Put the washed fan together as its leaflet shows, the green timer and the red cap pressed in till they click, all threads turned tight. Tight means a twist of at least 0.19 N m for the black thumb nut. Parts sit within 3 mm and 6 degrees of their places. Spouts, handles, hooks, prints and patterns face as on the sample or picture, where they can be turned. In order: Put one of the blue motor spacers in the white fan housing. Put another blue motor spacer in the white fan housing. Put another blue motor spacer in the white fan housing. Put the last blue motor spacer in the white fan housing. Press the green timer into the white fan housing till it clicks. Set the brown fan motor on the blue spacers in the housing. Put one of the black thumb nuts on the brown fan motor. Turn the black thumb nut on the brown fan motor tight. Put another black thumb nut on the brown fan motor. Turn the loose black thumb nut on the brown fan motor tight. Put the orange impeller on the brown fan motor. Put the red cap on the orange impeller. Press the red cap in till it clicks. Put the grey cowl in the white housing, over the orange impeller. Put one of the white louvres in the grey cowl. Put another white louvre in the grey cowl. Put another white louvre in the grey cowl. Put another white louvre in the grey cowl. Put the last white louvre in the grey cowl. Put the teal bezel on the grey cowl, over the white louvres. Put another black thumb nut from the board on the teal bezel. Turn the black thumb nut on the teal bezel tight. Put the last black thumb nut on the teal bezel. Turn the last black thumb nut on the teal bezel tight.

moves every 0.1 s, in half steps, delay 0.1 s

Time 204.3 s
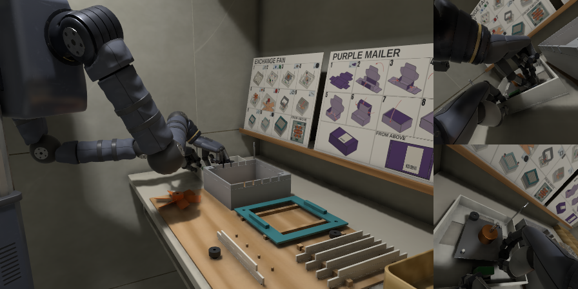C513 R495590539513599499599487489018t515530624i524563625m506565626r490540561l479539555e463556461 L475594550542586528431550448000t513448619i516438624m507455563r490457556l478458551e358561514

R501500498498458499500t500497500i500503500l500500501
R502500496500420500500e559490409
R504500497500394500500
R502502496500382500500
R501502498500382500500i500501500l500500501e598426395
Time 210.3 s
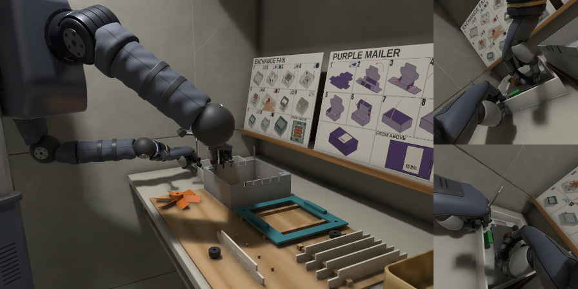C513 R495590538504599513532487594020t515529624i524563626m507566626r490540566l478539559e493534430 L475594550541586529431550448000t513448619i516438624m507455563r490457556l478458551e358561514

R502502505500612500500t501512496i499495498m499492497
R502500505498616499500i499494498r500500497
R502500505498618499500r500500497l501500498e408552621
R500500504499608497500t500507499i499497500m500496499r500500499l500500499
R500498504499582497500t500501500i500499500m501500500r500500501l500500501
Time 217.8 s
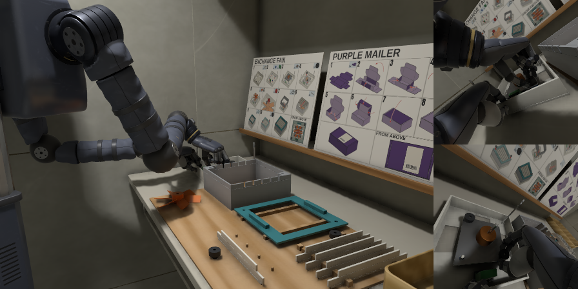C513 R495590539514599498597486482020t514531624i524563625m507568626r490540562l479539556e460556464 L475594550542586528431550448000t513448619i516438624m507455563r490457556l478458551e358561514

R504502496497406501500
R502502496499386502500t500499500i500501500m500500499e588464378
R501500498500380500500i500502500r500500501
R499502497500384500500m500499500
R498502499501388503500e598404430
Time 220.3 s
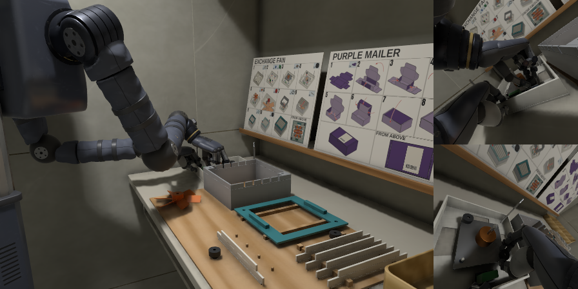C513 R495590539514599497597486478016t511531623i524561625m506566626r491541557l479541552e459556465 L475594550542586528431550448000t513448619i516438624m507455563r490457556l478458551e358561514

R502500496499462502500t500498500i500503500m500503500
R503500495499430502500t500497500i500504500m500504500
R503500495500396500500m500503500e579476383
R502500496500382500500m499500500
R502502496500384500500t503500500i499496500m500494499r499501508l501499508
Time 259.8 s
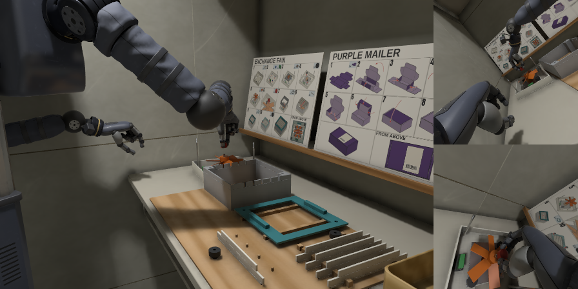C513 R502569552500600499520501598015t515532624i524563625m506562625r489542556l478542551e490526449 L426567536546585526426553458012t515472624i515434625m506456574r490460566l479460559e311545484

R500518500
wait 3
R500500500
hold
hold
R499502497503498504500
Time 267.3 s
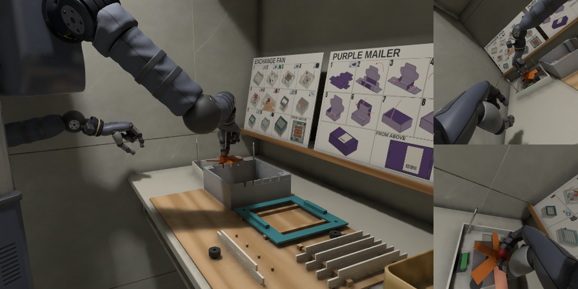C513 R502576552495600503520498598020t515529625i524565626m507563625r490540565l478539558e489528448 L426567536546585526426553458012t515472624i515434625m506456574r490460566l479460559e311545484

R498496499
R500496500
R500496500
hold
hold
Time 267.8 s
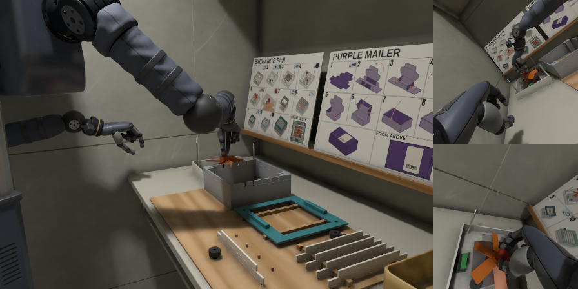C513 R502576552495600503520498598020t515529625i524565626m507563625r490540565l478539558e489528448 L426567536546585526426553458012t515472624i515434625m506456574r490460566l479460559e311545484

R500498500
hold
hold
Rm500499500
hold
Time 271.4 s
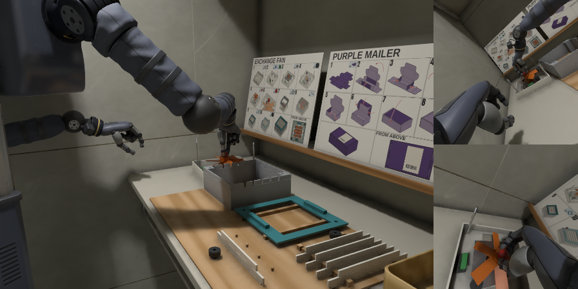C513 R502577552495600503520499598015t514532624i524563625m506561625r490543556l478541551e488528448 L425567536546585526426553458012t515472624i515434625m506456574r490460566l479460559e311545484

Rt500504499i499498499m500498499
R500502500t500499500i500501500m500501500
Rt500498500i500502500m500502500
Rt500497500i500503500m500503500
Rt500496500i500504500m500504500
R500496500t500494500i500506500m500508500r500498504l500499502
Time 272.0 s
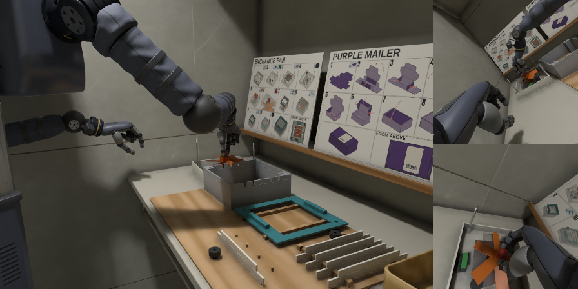C513 R502578552494600501520500598020t514530624i524565625m506564625r490543556l478541551e488528449 L426567536546585526426553458012t515472624i515434625m506456574r490460566l479460559e311545484

R500486500t501495500i500504500m500508500r500499503l501498505
R501474503m500505500r500498507l500499504
R502472510499500497500m500501500r500499504
R502476519498500495500m500499500l500500502
R502488528497500492500r500500502
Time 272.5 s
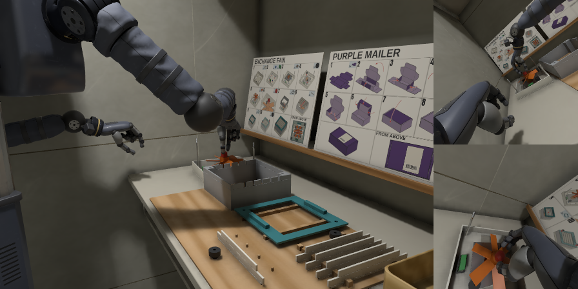C513 R503573553495600501520500598032t515524624i524570625m506572625r490540562l478540555e489527449 L426567536546585526426553458012t515472624i515434625m506456574r490460566l479460559e311545484

R504500531497500492500
R501512521r500500502l500500502
R499516506r500500502
R501518498
R501526498r500500502l501500501
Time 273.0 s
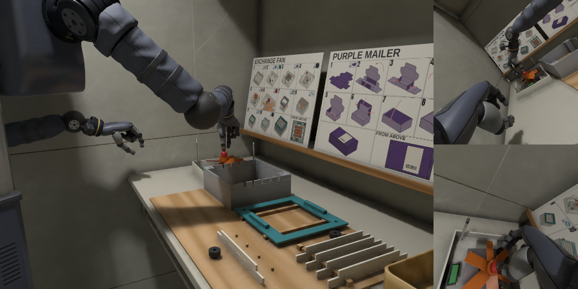C513 R503573558500600500520500598032t515523624i524570625m506571625r490540564l478540558e489527456 L425567536546585526426553458012t515472624i515434625m506456574r490460566l479460559e311545484

R501532498l501499501
R501536498t499500501
R502536496
hold
Rt500501501
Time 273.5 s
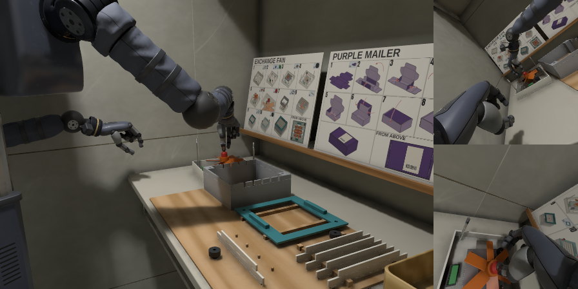C513 R503573559500600500520500598033t515522624i524570625m506571625r490540566l479539559e488527457 L425567536546585526426553458012t515472624i515434625m506456574r490460566l479460559e311545484

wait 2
R500526496t500501501
R500514496
R501504494
R499494488
R496492473t500499501
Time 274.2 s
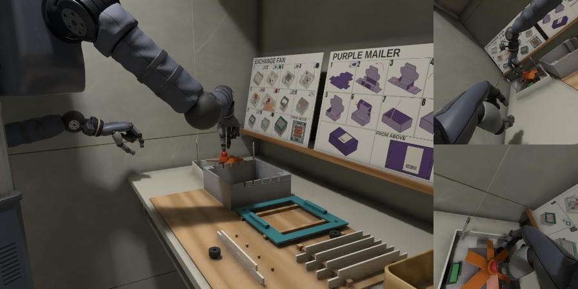C513 R503573558499600499520501598031t515525625i524570625m506571625r490540566l479539559e489527456 L426567536546585526426553458012t515472624i515434625m506456574r490460566l479460559e311545484

R494496463t500499500
R494510472
R497522487t500507499i500496500m500496500
R501526498m500495500
R499524502i500495500m500495500
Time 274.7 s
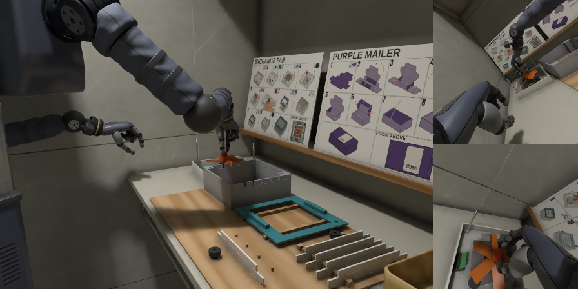C513 R502575552500600500520500598027t515526625i524569625m506569625r490540566l479539559e489527449 L426567536546585526426553458012t515472624i515434625m506456574r490460566l479460559e311545484

R499514502501500498500t500505500i500495500m500495500
Ri500495500m500495500
Rt500499500i500495500m500495500
Rt500501500i499499500m500499500
R500500500t500502499r500500499
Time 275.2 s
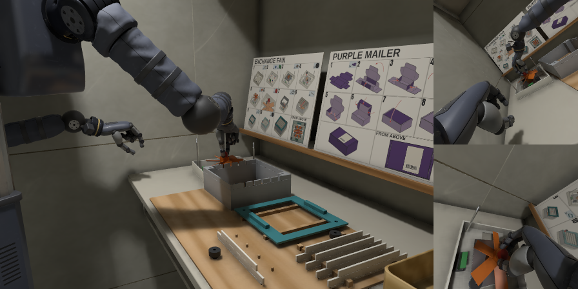C513 R502578552500600500520500598018t515530625i524563626m506563626r490540566l479539559e488528449 L426567536546585526426553458012t515472624i515434625m506456574r490460566l479460559e311545484

Rl500500499
Rr500500498
hold
R500496500
R500494500
R500492500
R500490500
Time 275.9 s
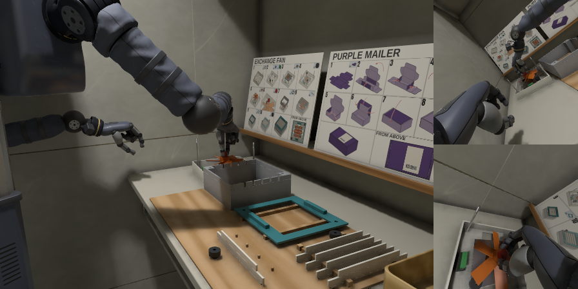C513 R502577552500600500520500598019t515530624i524565626m506564626r490540564l479539558e488528449 L426567536546585526426553458012t515472624i515434625m506456574r490460566l479460559e311545484

hold
hold
hold
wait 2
R500482500t500501500i500499500
R501468498t500501500i500499500m500499500
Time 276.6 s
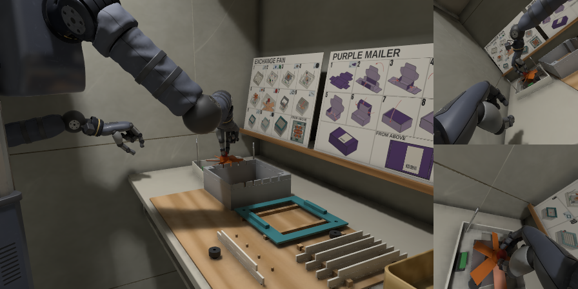C513 R502576552500600500520500598019t515530624i524565626m506564626r490540564l479539558e488528449 L426567536546585526426553458012t515472624i515434625m506456574r490460566l479460559e311545484

R503462490500498500500t500497500i500503500m500503500
R505464478502496501500i500503500m500503500r500500501l500500501
R516478450507488499500i500502500
R526494421510482498500
R533500398513476500500r500500501
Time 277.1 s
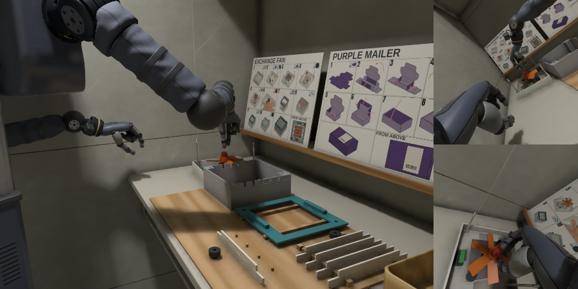C513 R504568547501600503515497599023t515528624i523566626m506566626r491540565l479539559e492524442 L425567536546585526426553458012t515472624i515434625m506456574r490460566l479460559e311545484

R538502385515472501500
R540502381515472501500
R540502381514472503500
R541502382514472503500
R543500383514472503500
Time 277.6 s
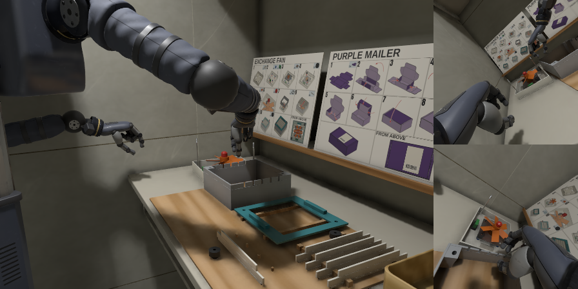C513 R514568516498599516490484598023t515528624i523566626m506566626r491540566l479539559e496507411 L426567536546585526426553458012t515472624i515434625m506456574r490460566l479460559e311545484

R541500382516472504500
R540502386515472505500
R534502396513474506500
R528504413511478505500
R518516442507484504500
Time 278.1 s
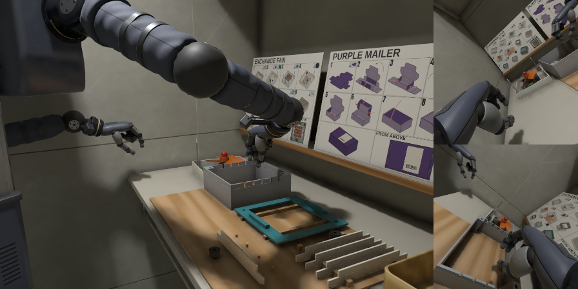C513 R525567486490595529467470589023t515528624i523566626m506566626r491540566l479539559e491503397 L426567536546585526426553458012t515472624i515434625m506456574r490460566l479460559e311545484

R509528469503492504500
R502532487501496503500
R499530497
R497520501
hold
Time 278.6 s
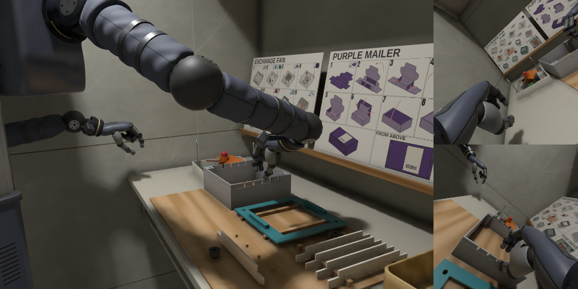C513 R528574477486594532461465585023t515528624i523566626m506566626r491540566l479539559e489508400 L426567536546585526426553458012t515472624i515434625m506456574r490460566l479460559e311545484

hold
hold
hold
R500508500
R498518499t500504500i500494499m500495499
R498528499t500505500m500494499
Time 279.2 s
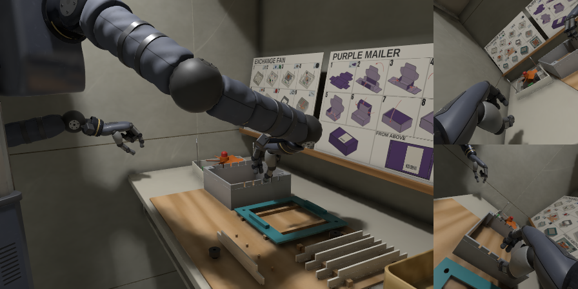C513 R528575477486594531461466585023t515528624i523566626m506566626r491540566l479539559e489509400 L426567536546585526426553458012t515472624i515434625m506456574r490460566l479460559e311545484

R500534500497500501500i500494500
R499530502t500504500i500496500m500496500
R500522500t500504500i500496500m500496500
R498512499t500504500i500495500m500496500
R498504499t500504500i500495500m500496500
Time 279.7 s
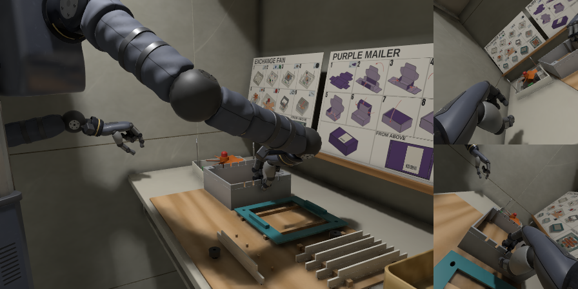C513 R528583477485594530461466586009t515534624i524558625m506559625r491540566l479539559e488514404 L426567536546585526426553458012t515472624i515434625m506456574r490460566l479460559e311545484

Rt500504500i500495500m500496500
Rt500504500i500496500m500496500
Rt500499500i500500499m500495500
Rt501510497i499494498m500496498
Rt504531485i496484493m499487492r499500498l500501498
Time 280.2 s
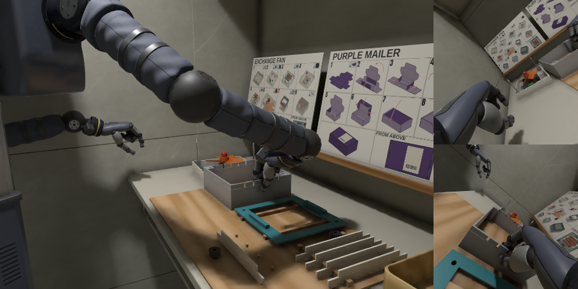C513 R527583477485594530461466586002t515537625i524554626m506554626r491540566l479539559e488514404 L426567536546585526426553458012t515472624i515434625m506456574r490460566l479460559e311545484

Rt507547470i494476488m498480486r500500497l501500497
Rt508549465i493474485m498477484l501501497
R500494500504500500500i493473484m498476483r500500497l501501497
R500486500510500503500r500500497
R501476498511500505500l500500498
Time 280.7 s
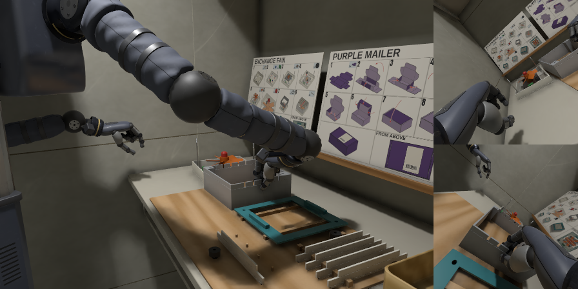C513 R527583477485594531461465585000t515541623i524553625m506553625r490540563l479540556e488514404 L426567536546585526426553458012t515472624i515434625m506456574r490460566l479460559e311545484

R501466498513500506500r500500497l500500498
R500466500
R500472500505500503500t509546467r500501497l500501498e503486490
R498484499
R498494499
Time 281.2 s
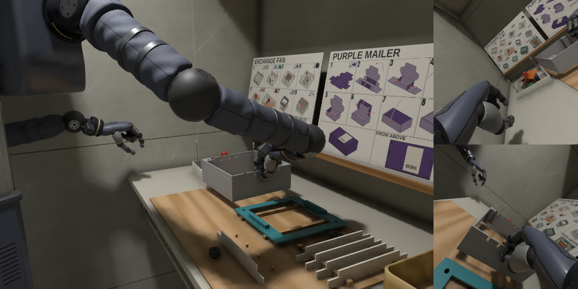C513 R528576477482591538462458583000t514541623i523553625m506554625r490540559l479540553e488513402 L426567536546585526426553458012t515472624i515434625m506456574r490460566l479460559e311545484

Rr499501498l500501498
hold
hold
R499490502m498475482r500502499
R499478502504500502500
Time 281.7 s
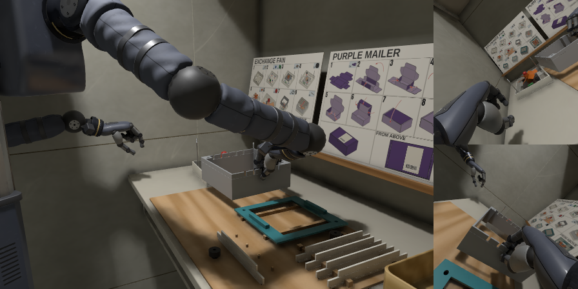C513 R527576477482591538463458582000t514541623i523553625m506554625r490541556l478542551e488512402 L426567536546585526426553458012t515472624i515434625m506456574r490460566l479460559e311545484

R500460500
R498442499
R498424499
R497408501e509444469
R494402513
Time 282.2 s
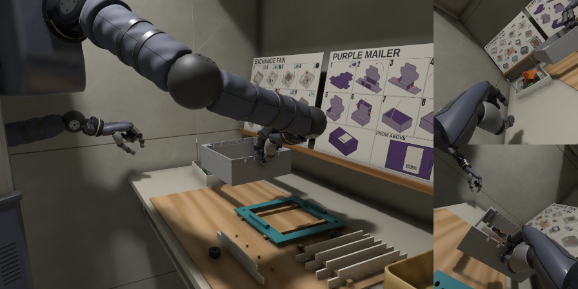C513 R528563477482590539463457582000t514541623i523553625m506554625r490543556l478542551e488506397 L426567536546585526426553458012t515472624i515434625m506456574r490460566l479460559e311545484

R490406529502502501500
R480426553502506501500
R472450578500508500500e519472507
R468474591499508502500
R467490597502508501500
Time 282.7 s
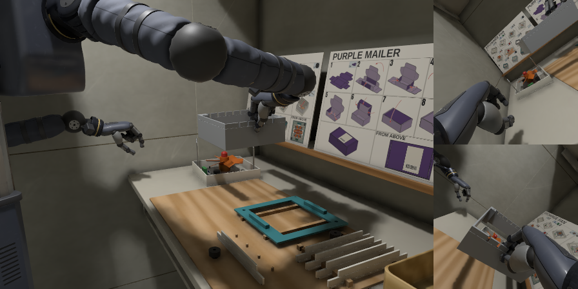C513 R523542488483591539465458584000t514541623i523553625m506554625r490543556l478542551e492494393 L426567536546585526426553458012t515472624i515434625m506456574r490460566l479460559e311545484

R465498601502508501500
R466500599502510501500
R468498596502510501500
R468498591502508501500
R473498576503506499500
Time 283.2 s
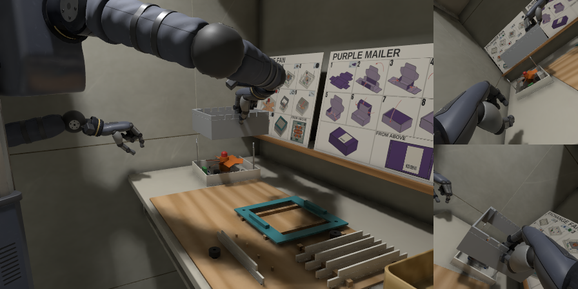C513 R514541515485591539473459587000t514541623i523553625m506554625r490543556l478542551e499495405 L426567536546585526426553458012t515472624i515434625m506456574r490460566l479460559e311545484

R479502559503506499500
R487516536
R494530517
R498530504
R500520500
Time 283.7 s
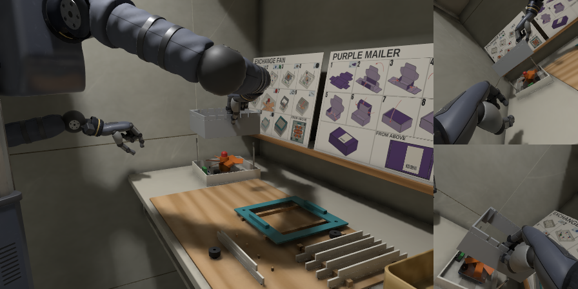C513 R509545528487591539476459588000t514541623i523553625m506554625r490543556l478542551e500504414 L426567536546585526426553458012t515472624i515434625m506456574r490460566l479460559e311545484

R500508500
hold
Rt510546468m498474481
R498498499
hold
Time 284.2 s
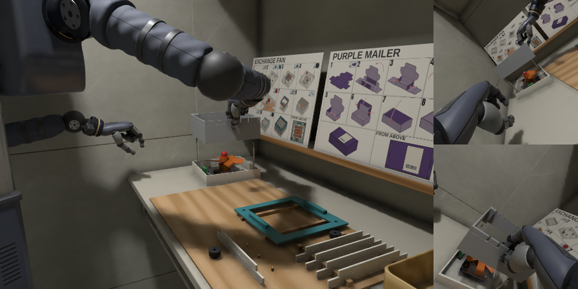C513 R510548528487591539476459588000t514541623i523553625m506554625r490543556l478542551e499505415 L426567536546585526426553458012t515472624i515434625m506456574r490460566l479460559e311545484

hold
hold
hold
hold
hold
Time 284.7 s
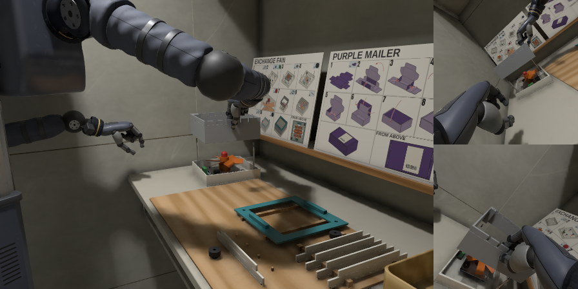C513 R509548528487591539476459588000t515541623i523553625m506554625r490543556l478542551e499505415 L426567536546585526426553458012t515472624i515434625m506456574r490460566l479460559e311545484

hold
R499508502
R499520502500500500500
R497520501
R497510501
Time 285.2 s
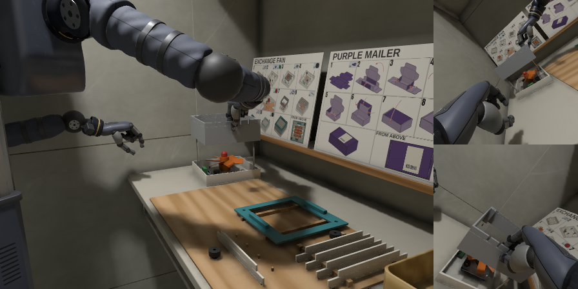C513 R510550528487591539476459588000t515541623i523553625m506554625r490543556l478542551e499507415 L426567536546585526426553458012t515472624i515434625m506456574r490460566l479460559e311545484

R500508500
R500508500
hold
hold
R498498499
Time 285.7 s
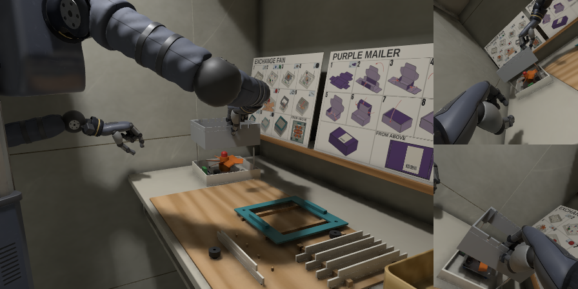C513 R509553529488591539476459588000t515541623i523553625m506554625r490543556l478542551e498508416 L426567536546585526426553458012t515472624i515434625m506456574r490460566l479460559e311545484

hold
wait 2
R500504500503500499500
R500512500
R500516500e499504502
R500518500e498504504
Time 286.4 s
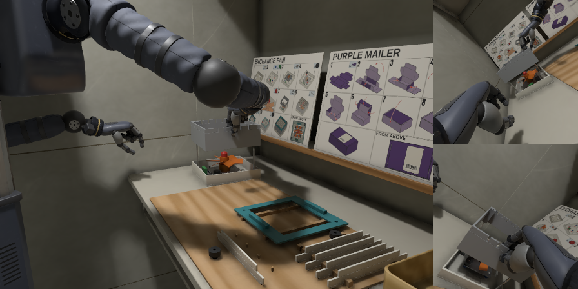C513 R510555528488591539476459588000t515541623i523553625m506554625r490543556l478542551e497509416 L426567536546585526426553458012t515472624i515434625m506456574r490460566l479460559e311545484

R500524500e493514505
R498532499
R498536499t510545468i493473484m498473480
R500536500
R500536500
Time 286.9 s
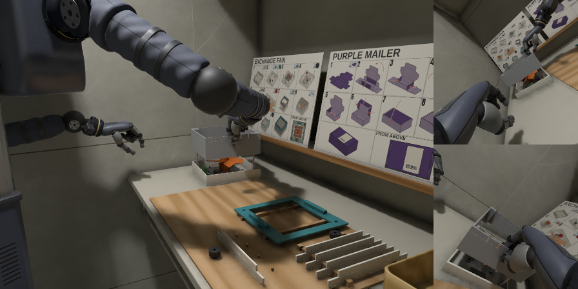C513 R510563528488591539476459588000t515541623i524553625m506554625r490543556l478542551e496513417 L426567536546585526426553458012t515472624i515434625m506456574r490460566l479460559e311545484

R498536499
R498536499
R498534499500500500500t507537479i494479489m498479486
R497526501t502514495i498493497m499492496
R500514500t500499500i500501500m500501500
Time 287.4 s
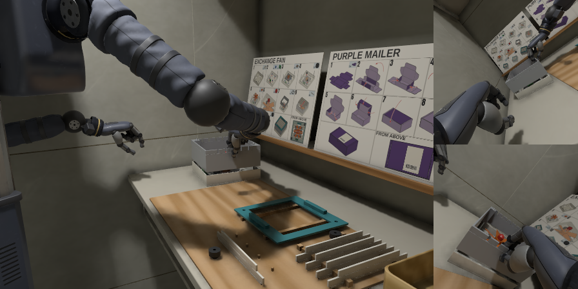C513 R509573528488591539476460588000t515541623i524553625m506554625r490543556l478542551e492519420 L426567536546585526426553458012t515472624i515434625m506456574r490460566l479460559e311545484

R500504500t500498500i499502500m500502500
Rt500497500i500503500m500503500
Rt500496499i500503499m500503499
Rt500490500i500510499m500509499r500498504l500498504
Rt500492501i500509500m500507500l500499503
